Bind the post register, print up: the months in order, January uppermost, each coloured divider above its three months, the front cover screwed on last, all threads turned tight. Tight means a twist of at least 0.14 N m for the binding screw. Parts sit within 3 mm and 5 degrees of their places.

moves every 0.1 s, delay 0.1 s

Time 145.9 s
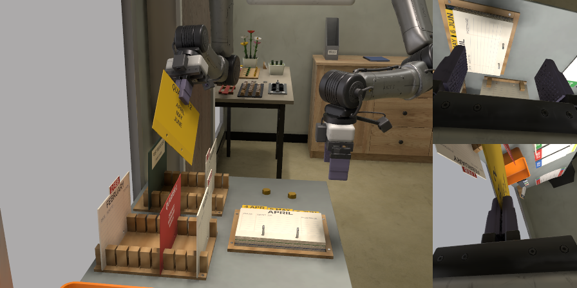C519 R481571521491571430593481468001e506568626 L567601488500600500489500401094e632552537

R544516494487495487500
R543522493487496486500
R541526493488497485500
R538530494489499485500
R535533495489502484500
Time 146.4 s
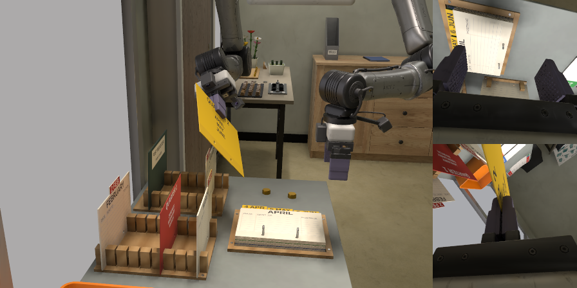C519 R504580518512552415586452482001e516564636 L567601488500600500489500401094e632552537

R533535496490505484500
R531535497492507484500
R529535497494508484500
R527534497495509485500
R525533498495510485500
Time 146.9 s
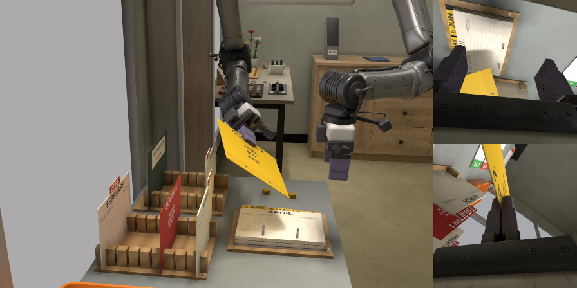C519 R521598515515532406566426485001e516563638 L567601488500600500489500401094e632552537

R524533499496511485500
R521532500496511485500
R520530500496510484500
R517528500496510484500
R514527501496510484500
